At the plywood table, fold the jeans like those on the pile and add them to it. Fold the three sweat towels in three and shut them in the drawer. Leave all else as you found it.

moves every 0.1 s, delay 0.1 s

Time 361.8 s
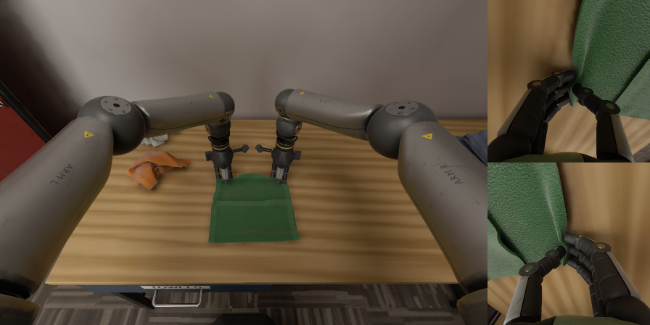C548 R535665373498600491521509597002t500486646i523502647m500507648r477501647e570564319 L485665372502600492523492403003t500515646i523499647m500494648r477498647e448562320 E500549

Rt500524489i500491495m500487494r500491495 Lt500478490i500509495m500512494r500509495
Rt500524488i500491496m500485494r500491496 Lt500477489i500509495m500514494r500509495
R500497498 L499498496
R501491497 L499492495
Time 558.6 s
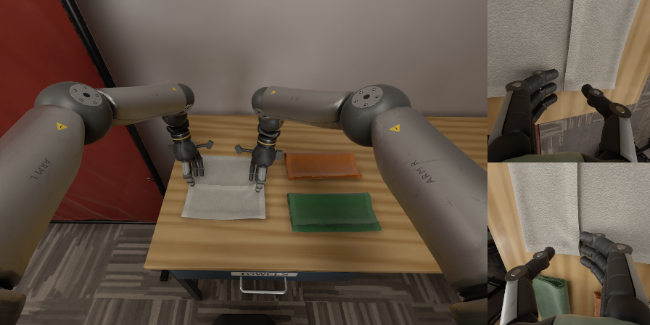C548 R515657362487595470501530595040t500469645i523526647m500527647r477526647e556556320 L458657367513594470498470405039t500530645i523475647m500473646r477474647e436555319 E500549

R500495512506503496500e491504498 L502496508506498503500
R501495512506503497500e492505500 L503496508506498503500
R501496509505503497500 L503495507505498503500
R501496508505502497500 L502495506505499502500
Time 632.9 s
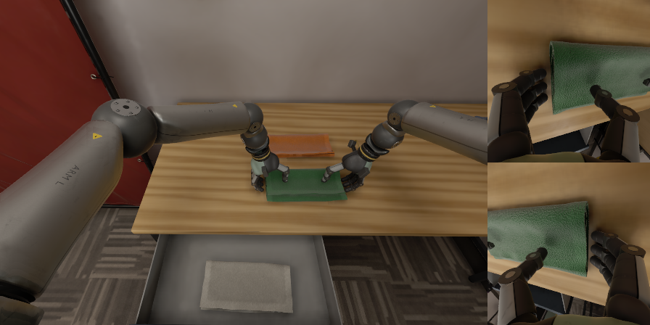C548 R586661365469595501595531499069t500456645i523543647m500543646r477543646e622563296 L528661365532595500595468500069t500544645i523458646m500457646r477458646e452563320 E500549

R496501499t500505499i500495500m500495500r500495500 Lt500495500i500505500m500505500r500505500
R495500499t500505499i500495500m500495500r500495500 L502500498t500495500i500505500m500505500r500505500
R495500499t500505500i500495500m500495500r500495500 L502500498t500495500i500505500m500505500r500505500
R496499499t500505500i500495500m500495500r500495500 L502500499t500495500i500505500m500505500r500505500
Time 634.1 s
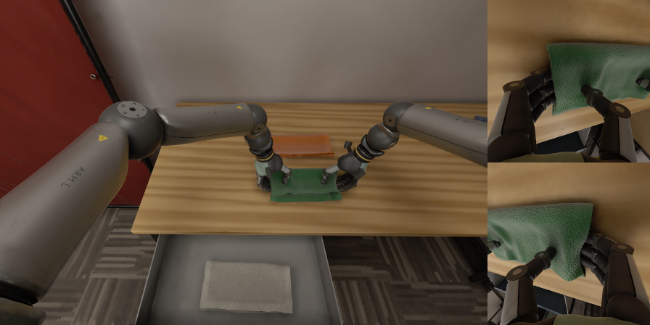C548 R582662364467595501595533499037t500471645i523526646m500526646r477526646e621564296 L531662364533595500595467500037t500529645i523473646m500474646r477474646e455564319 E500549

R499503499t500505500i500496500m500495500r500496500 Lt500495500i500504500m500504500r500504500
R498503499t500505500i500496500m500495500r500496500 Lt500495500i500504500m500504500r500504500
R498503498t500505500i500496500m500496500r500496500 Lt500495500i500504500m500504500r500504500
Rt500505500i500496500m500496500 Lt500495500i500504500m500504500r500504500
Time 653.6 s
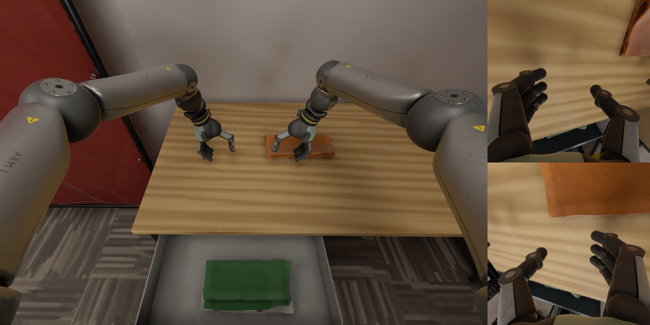C548 R542647388468595499595532500070t500455645i523543647m500543647r477543646e584557317 L481646388532595501595468500070t500545645i523457647m500457647r477457647e432554319 E500549

L499499497
R500499497
hold
hold
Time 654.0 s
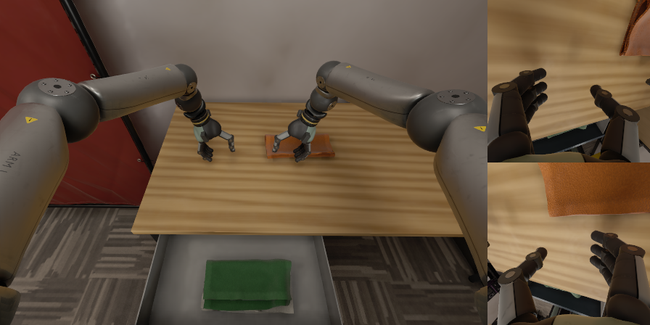C548 R542647387468595500595532500070t500455645i523543647m500543647r477543646e584557317 L481646388532595501595468500070t500545645i523457647m500457647r477457647e431554319 E500549

hold
B501497500
B506488500
B512476500
B517464499
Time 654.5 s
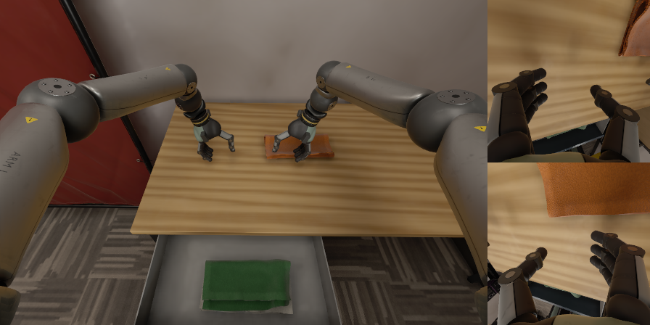C548 R543646388468595500595532500070t500455645i523543647m500543647r477543646e586557318 L482646388533594501594467500070t500545645i523457647m500457647r477457647e433554320 E500549

B521455499
B524449499
B526446499
R498498497501500500500 B526447499
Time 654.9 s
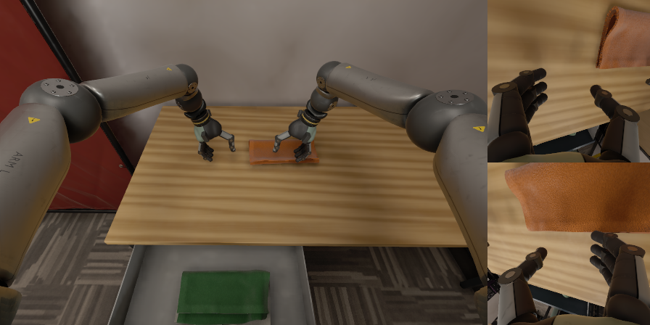C548 R543647388468595499595532499070t500455645i523543647m500543647r477543646e584558317 L481647388532595500595468500070t500545645i523457647m500457647r477457647e432554319 E500549

B523452499
B520458499
B516467500
B511478500
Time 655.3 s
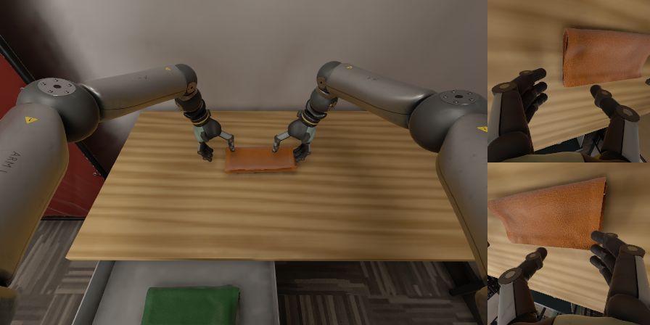C549 R542647387468595500595532500070t500455645i523543647m500543647r477543646e584557316 L481646387532595500595468500070t500545645i523457647m500457647r477457647e430554318 E500549

B505490500
hold
hold
hold
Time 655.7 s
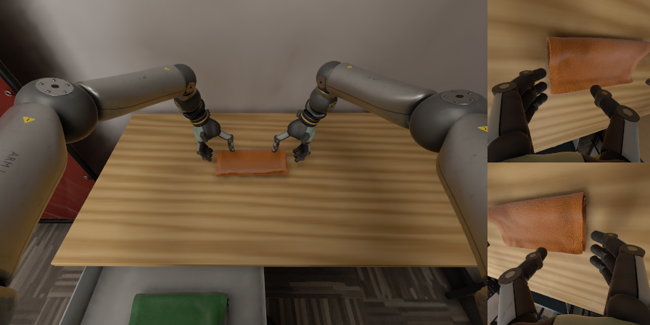C548 R541647387468595500595532500070t500455645i523543647m500543647r477543646e584557316 L480646387532595500595468500070t500545645i523457647m500457647r477457647e430554318 E500549

hold
hold
hold
hold
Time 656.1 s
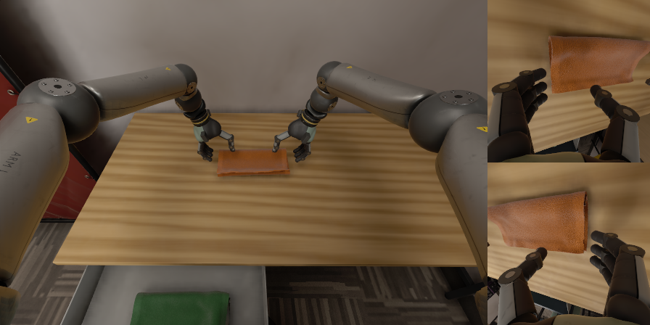C548 R542647388468595500595532500070t500455645i523543647m500543647r477543646e585558317 L481646388532595501595468500070t500545645i523457647m500457647r477457647e431554319 E500549

hold
hold
R499504501 L500504500
R498509504 L501509502
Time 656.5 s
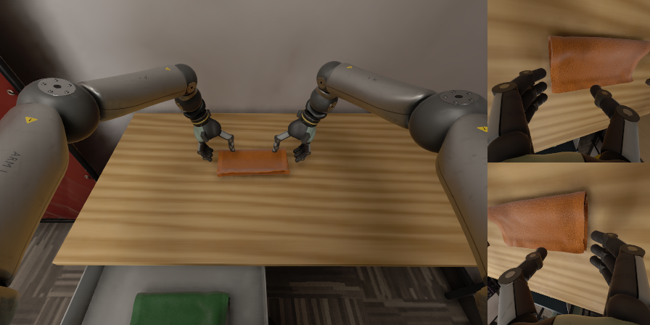C548 R542647387468595500595532500070t500455645i523543647m500543647r477543646e585557317 L481646388532595501595468500070t500545645i523457647m500457647r477457647e431554319 E500549

R497511505 L501512503
R497510506 L500512503
R497510504 L500511502
R497510502 L500511501
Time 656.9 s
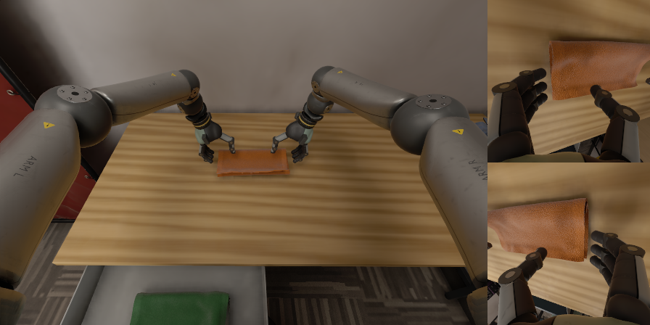C548 R541652390468595500595532500070t500455645i523543647m500543647r477543646e578561318 L481651390532595500595468500070t500545645i523457647m500457647r477457647e435557319 E500549

R498511501501499500500 L500512500
R499511499 L501512499500500500500
R499512497 L501512498
R499511497e490509500 L501511498
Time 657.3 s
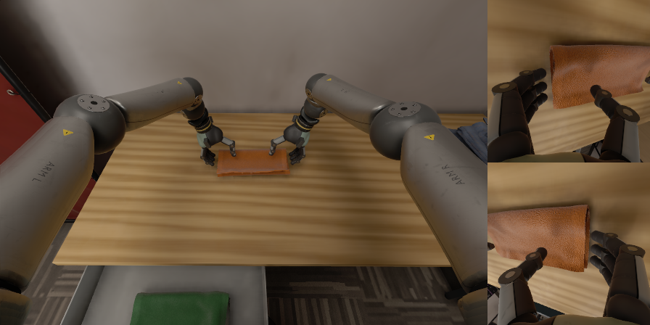C548 R540657392468595500595532501070t500455645i523543647m500543647r477543646e572564319 L482657391532595500595468500070t500545645i523457647m500457647r477457647e440562319 E500549

R499506497e493505500 L501506498
Re495503500
hold
hold
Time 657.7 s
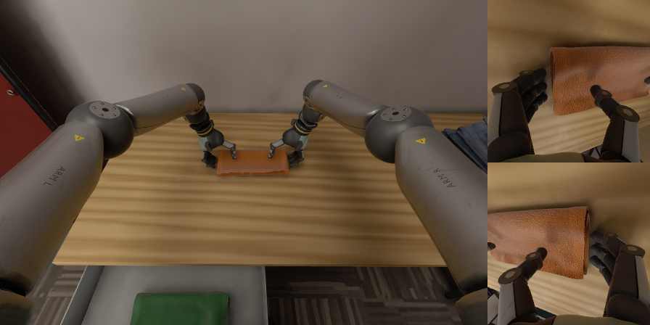C548 R540660392468595500595532501070t500455645i523543647m500543647r477543646e570566319 L482660391532595500595468500070t500545645i523457647m500457647r477457647e442564319 E500549

hold
hold
hold
R501499496
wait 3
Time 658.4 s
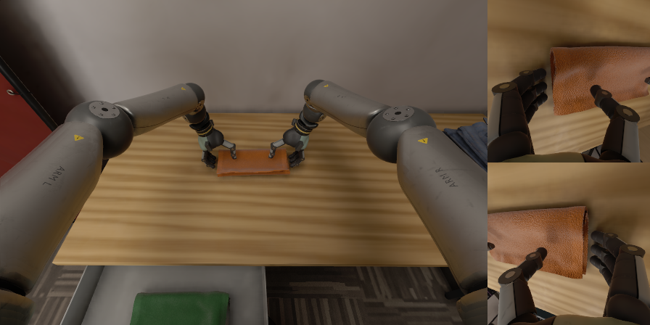C548 R540660392468595500595532501070t500455645i523543647m500543647r477543646e571566319 L482660391532595500595468500070t500545645i523457647m500457647r477457647e442564319 E500549

R499499496 L499500497
R498501496 L500501497
R499502497 L501502498
R499503497 L501503498
R499503497 L501503497
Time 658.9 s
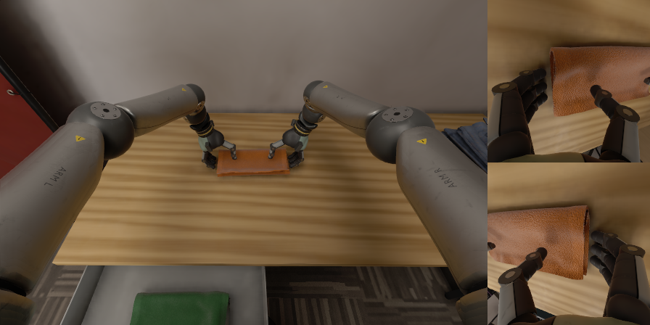C548 R540661392468595500595532501070t500455645i523543647m500543647r477543646e570566319 L482661391532595500595468500070t500545645i523457647m500457647r477457647e442565319 E500549

R499503497
R498503497
Ri500501500
hold
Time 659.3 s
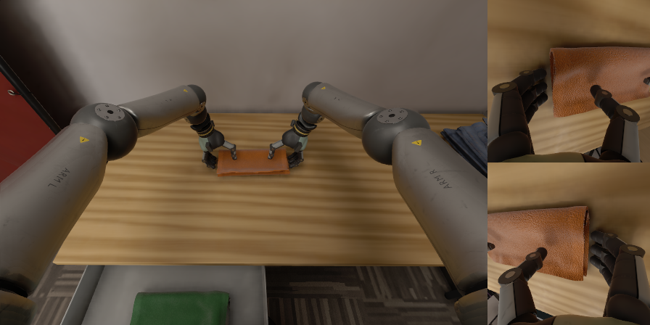C548 R540661393468595501595532501070t500455645i523542647m500543646r477543646e569567319 L482661392532595501595468500070t500545645i523457647m500457646r477457646e443565320 E500549

hold
R498503497t500503500i500497500m500496500r500496500 Lt500497500i500503500m500504500r500504500
Rt500505500i500495500m500495500r500495500 L502503497t500495500i500505500m500505500r500505500
R497503497i500495500m500495500r500495500 L503503497i500505500m500505500r500505500
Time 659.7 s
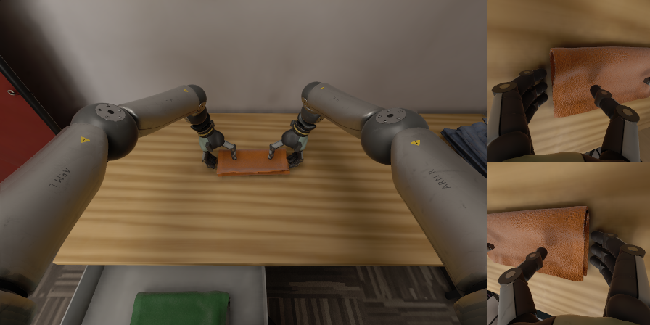C548 R540662393469595500595531501068t500456645i523542646m500542646r477542646e569567319 L482661392531595501595469500067t500544645i523458646m500459646r477459646e443565320 E500549

R496503496t500505499i500495500m500495500r500495500 L503502497t500495500i500505500m500505500r500505500
R496502496t500505499i500495500m500495500r500495500 L503502497t500495500i500505501m500505501r500505501
R496502496t500505500i500495501m500495501r500495501 Lt500495500i500505501m500505501r500505501
Rt500505500i500495500m500495500r500495500 L503501498t500495500i500505500m500505500r500505500
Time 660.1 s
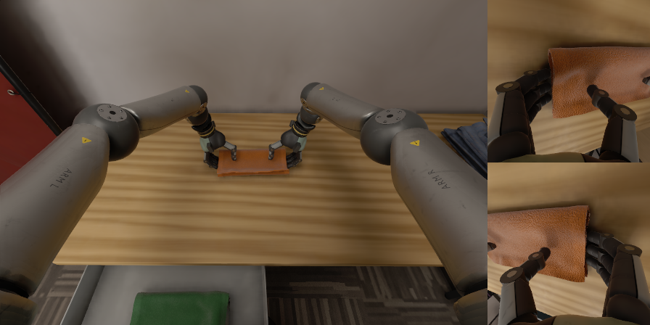C548 R539662392469595500595531501057t500461645i523536646m500536646r477536646e569567319 L483662391532595500595468500056t500538645i523464646m500465647r477465646e444565320 E500549

R497501497t500505500i500495500m500495500r500495500 L503502498t500495500i500505500m500505500r500505500
R497502497t500505500i500495500m500495500r500495500 L503502497t500495500i500505500m500505500r500505500
R497501497t500505500i500495500m500496500r500496500 L503501497t500495500i500505500m500505500r500505500
R497501496t500505500i500496500m500496500r500496500 L503501497t500495500i500505500m500505500r500505500
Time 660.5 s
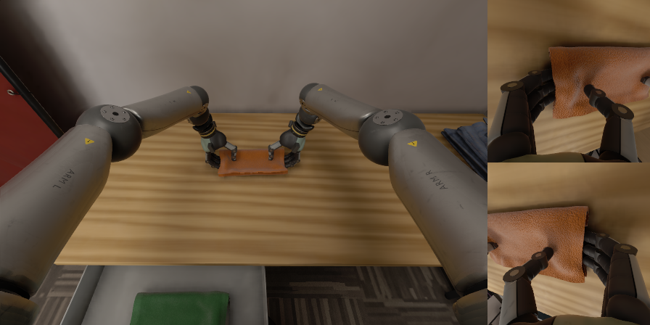C548 R538662392468595500595532501046t500467645i523530646m500530646r477530646e568568319 L484662391532595500595468500045t500533645i523470647m500470647r477470646e445566319 E500549

R497502497t500505500i500496500m500496500r500496500 L503501497t500495500i500505500m500505500r500505500
R497502497t500505500i500496500m500496500r500496500 Lt500495500i500505500m500505500r500505500
Rt500505500i500496500m500496500r500496500 L502501497t500494500i500505500m500505500r500505500
R497501496t500505500i500496501m500496501r500496501 L502500498t500494500i500505500m500505500r500505500
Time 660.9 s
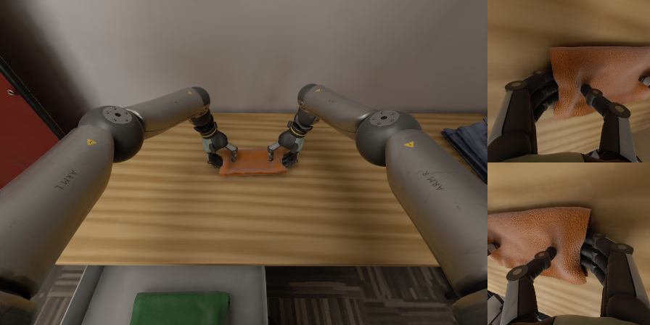C548 R537663392468595500595532501036t500472645i523525646m500526646r477525646e567568319 L485663391532595500595468500034t500528645i523476646m500476646r477476646e446566319 E500549

Rt500505500i500496501m500496501r500496501 L501500498t500494500i500504500m500505500r500504500
R499501496t500505500i500496500m500496500r500496500 L500501497t500494500i500505500m500505500r500504500
R499502496t500505500i500495500m500495500r500495500 L500501497t500494500i500504500m500505500r500504500
Rt500505500i500495500m500495500r500495500 L500502497t500494500i500504500m500505500r500504500
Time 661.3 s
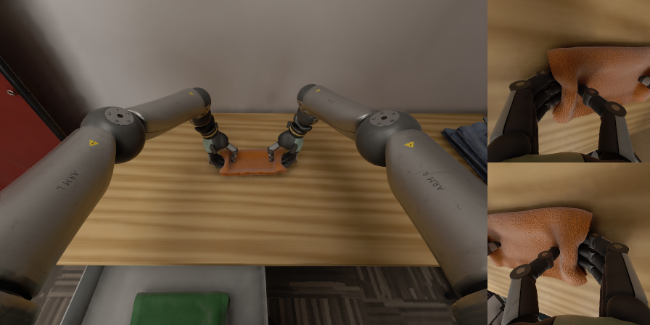C548 R536663392468595500595532501026t500477645i523520646m500521646r477521646e567568319 L486663391532595500595468500022t500522645i523481646m500482646r477481646e446567319 E500549

Rt500505500i500496500 L500501498t500494499i500504500m500505500r500504500
Rt500505500i500495500m500496500r500496500 Lt500494499i500504500m500505500r500504500
Rt500506500i500495500m500495500r500496500 Lt500494499i500504500m500505500r500504500
Ri500495500r500495500 Li500504500m500505500r500504500
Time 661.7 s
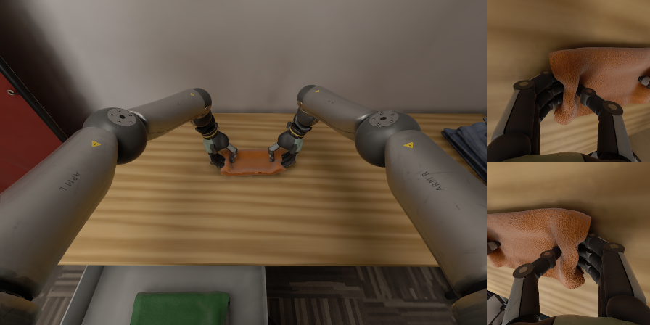C548 R536664392468595500595532501019t500480645i523515647m500517646r477516646e567568319 L486663391532595500595468500014t500518645i523485646m500486647r477485646e447567319 E500549

Rt500502499i500495500m500495500r500495500 Lt500499499i500504500m500506499r500504500
R500500497i500495500m500495500r500495500 Li500505500m500506499r500505500
R500500497499501501500i500494500m500494500r500494500 Lt500499499i500505500m500507499r500505500
Ri500494499m500494499r500494499 Li500505500r500505500
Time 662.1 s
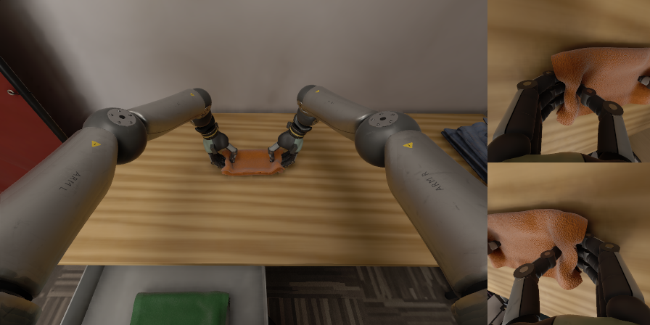C548 R536664392468595500595532500016t500479646i523511647m500513647r477513647e567568319 L486664391532595500595468500013t500519645i523489647m500489647r477489647e447567319 E500549

Rt500502499i500494499m500493499r500494499 Lt500498500i500506500m500507500r500505500
R500498496i500494499m500493499r500494499 L500498497t500498499i500506499m500507499r500506499
R500496496i500494499m500493499 L500496496i500507499m500508499r500506499
R500494496t500502499i500494500m500493499r500494500 L500494496t500497499i500507499m500509498r500506499
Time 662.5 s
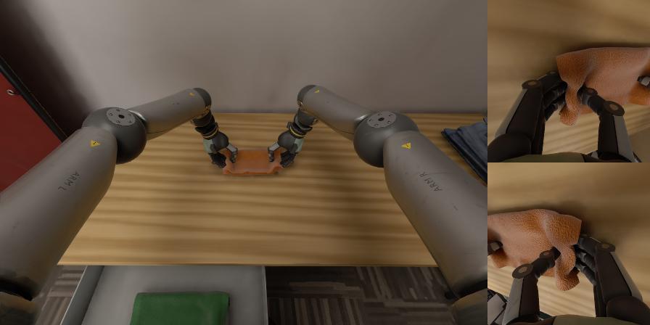C548 R536663392467594500594533500013t500478646i523506647m500509647r477508647e566569319 L486663391532595500595468500012t500522646i523494647m500492648r477494647e447567319 E500549

R500491495m500493499r500494500 L499491496t500497499r500506500
R500487494m500493499r500494499 L500487495t500490497i500503498m500506497r500503498
R500484494t500508498i500496498m500496498r500496498 L499484494t500481493i500507496m500510495r500507496
R500482493t500517494i500492496m500492496r500493496 L499482494t500473489i500510494m500514493r500510494
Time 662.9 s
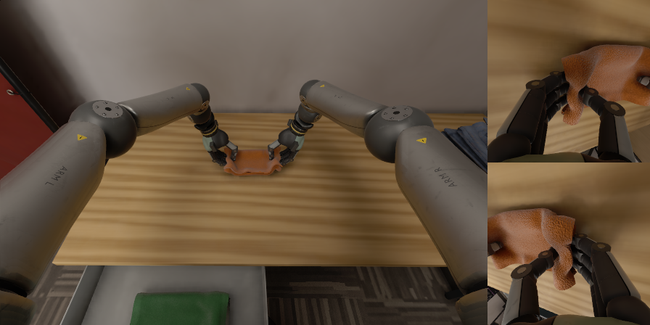C548 R536659391467594500594533500011t500476646i523502647m500505648r477503647e570566319 L486659390532595500595468500010t500522646i523497647m500494648r477497647e443564319 E500549

R500480492t500525490i500489494m500488494r500490495 L499481493
R501480493t500525490r500490495 L499480494
R501481493t500523490 L499480494
R500481494i500491495 L500481494
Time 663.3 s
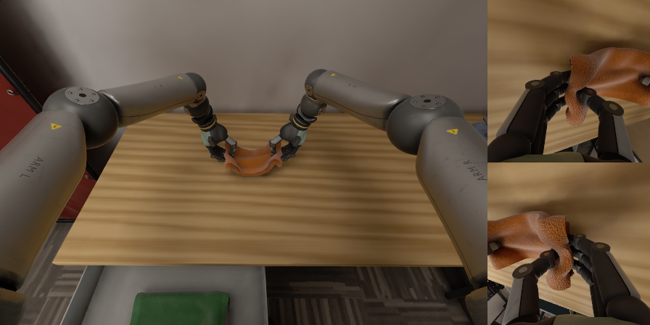C548 R536651389467594500594533500008t500479645i523500646m500505647r477501646e577560318 L486651388532595501595468500008t500519645i523499646m500494648r477498646e437558319 E500549

R500482494m500487494 L499482494499500500500
R499484495 L499485495
R500489496 L500489496
R500494497 L500493497
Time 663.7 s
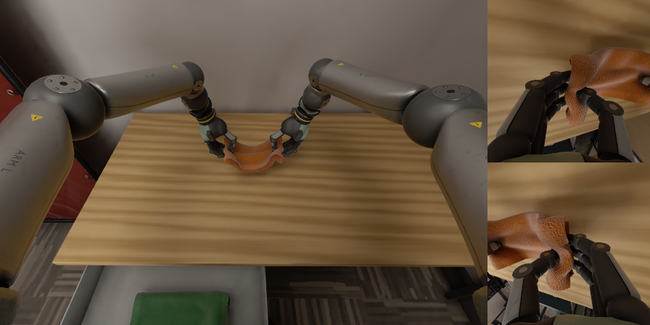C548 R536644388467594500594533500008t500480645i523499646m500506647r477501645e582556318 L486644387532595500595468500008t500519645i523499646m500494648r477498646e434553319 E500549

hold
R500499497
hold
hold
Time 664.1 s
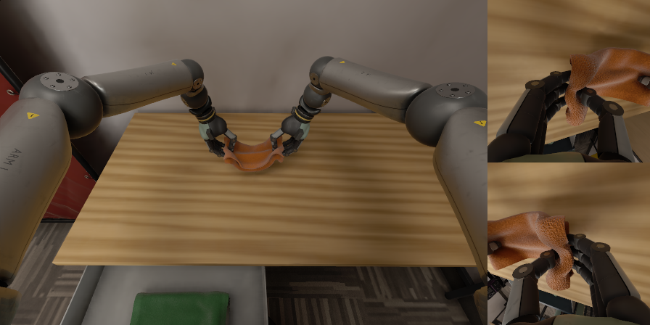C548 R536643387467594500594533500008t500480645i523499646m500506647r477501645e582555317 L486643387532595500595468500008t500519645i523499646m500494648r477498646e434552319 E500549

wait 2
B496503500
B489509500
L498498497 B481516500
B473522501
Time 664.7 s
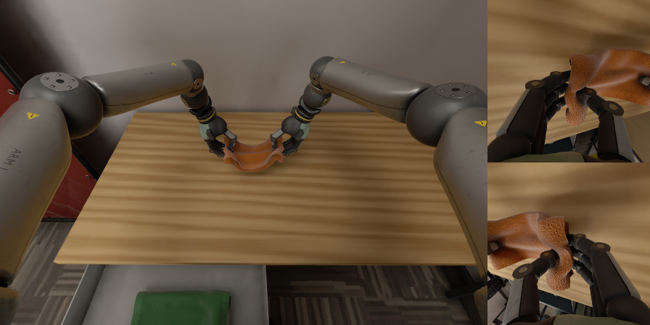C549 R536644387467594499594533500008t500480645i523499646m500506647r477501645e582555316 L486644386532595499595468500008t500519645i523499646m500494648r477498646e432552318 E500549

B467528501
B461533501
B456536501
B452539501
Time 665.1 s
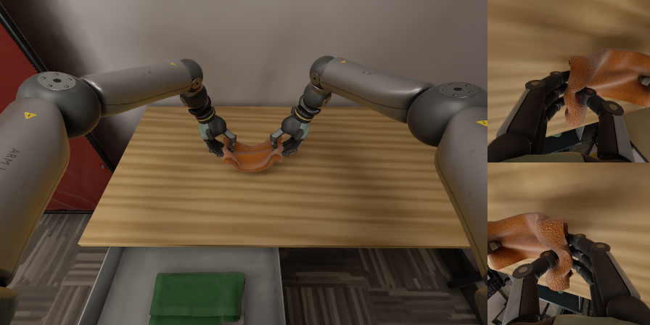C548 R536643387467594500594533500008t500480645i523499646m500506647r477501645e583555317 L486643386532595500595468500008t500519645i523499646m500494648r477498646e433551319 E500549

B450541501
B449542501
B450542501
B452540501
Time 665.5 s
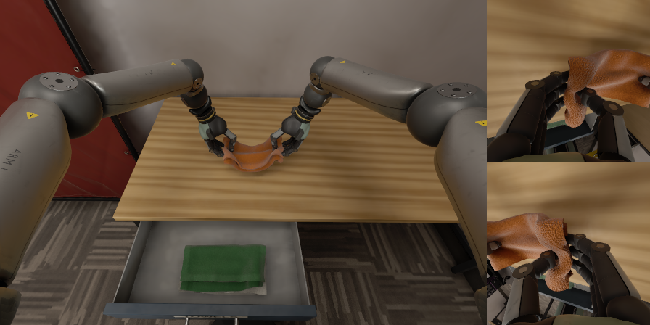C548 R536643387467594500594533500008t500480645i523499646m500506647r477501645e583555317 L486643387532595500595468500008t500519645i523499646m500494648r477498646e433552319 E500549

B455537501
B459534501
B464530501
B471524501
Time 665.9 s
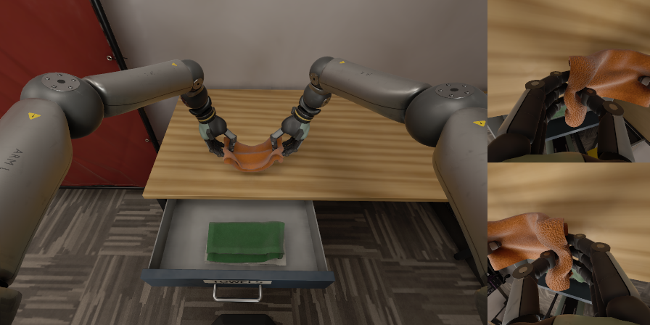C548 R536643388467594500594533500008t500480645i523499646m500506647r477501645e583555318 L486643387532595500595468500008t500519645i523499646m500494648r477498646e434552319 E500549

B478518500
B486512500
hold
hold
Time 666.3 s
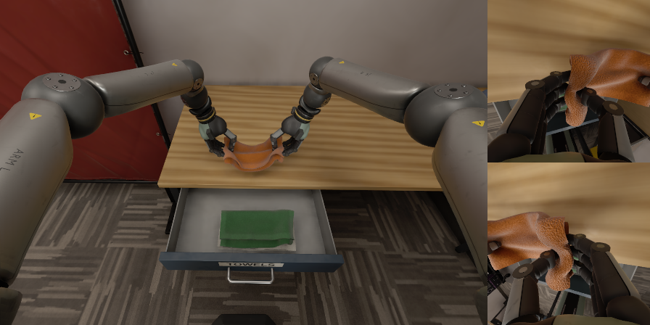C548 R536643388467594500594533500008t500480645i523499646m500506647r477501645e583555319 L486643387532595500595468500008t500519645i523499646m500494648r477498646e435552320 E500549

hold
hold
hold
hold
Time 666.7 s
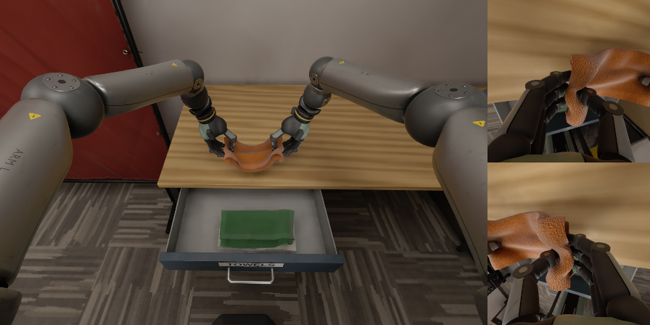C549 R536644387467594499594533500008t500480645i523499646m500506647r477501645e582555317 L486643386532595499595468500008t500519645i523499646m500494648r477498646e433552319 E500549

hold
hold
hold
R500499498
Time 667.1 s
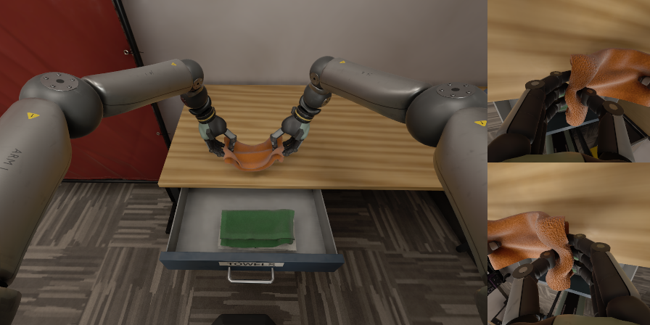C548 R536643388467594500594533500008t500480645i523499646m500506647r477501645e583555318 L486643387532595500595468500008t500519645i523499646m500494648r477498646e434552319 E500549

L499498498
R500498494 L500498494
R501498487 L500498487
R502499479 L501499479
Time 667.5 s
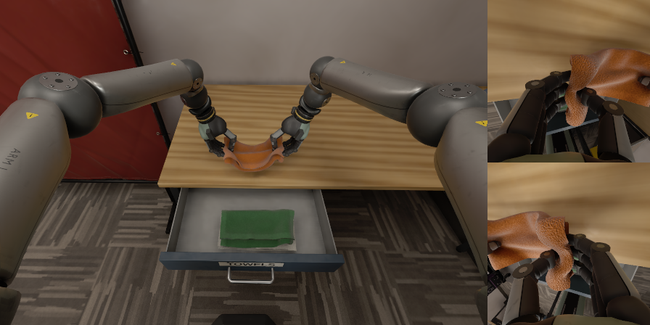C548 R536643387467594500594533500008t500480645i523499646m500506647r477501645e584555317 L486643386532595500595468500008t500519645i523499646m500494648r477498646e433552319 E500549

R502499471 L502499472
R502500467 L502499468
R502499467 L502499468
R502499467 L502499468
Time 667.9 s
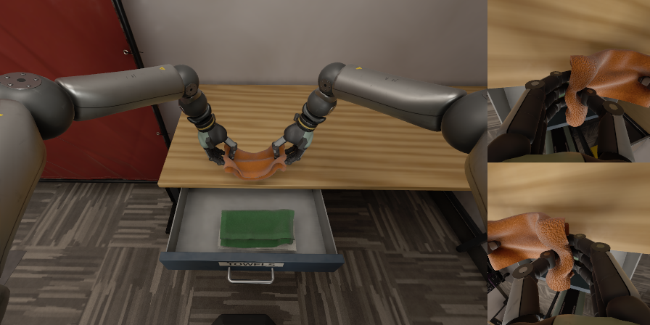C548 R537643376467594500594533500008t500480645i523499646m500506647r477501645e597555313 L487643375532595500595468500008t500519645i523499646m500494648r477498646e421551317 E500549

R502500468 L502499469
R502500468 L501500469500501500500
R502500468 L502500468
R502499468 L502499468
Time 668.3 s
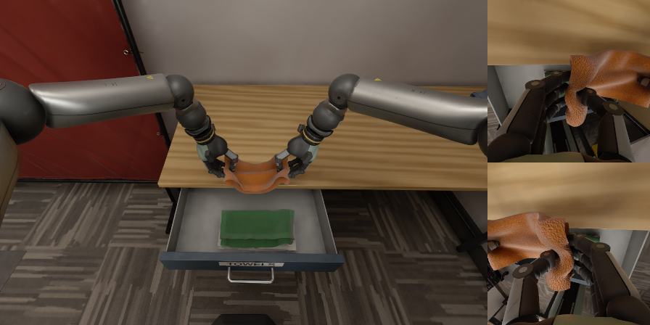C548 R538643362467594500594533500008t500480645i523499646m500506647r477501645e609556307 L488643362532595500595468500008t500519645i523499646m500494648r477498646e412551314 E500549

R502499468 L502499468
R502500468 L502501468
R503502468 L502502468
R502506470500500499500 L502506471
